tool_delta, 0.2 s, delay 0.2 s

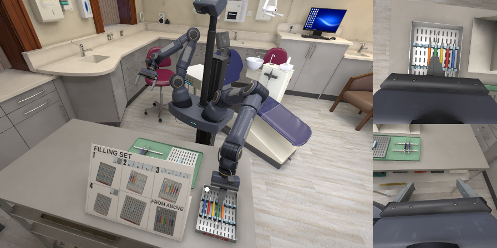R -271 524 1127, -30 64 -71, -95 -15 26, 110. L 179 690 386, -11 89 -45, -97 0 24, 0. Base. Camera 758, 3 60 80, 100 -5 0

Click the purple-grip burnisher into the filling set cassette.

R500500500500500500500 L458583468500500501517 B500500500
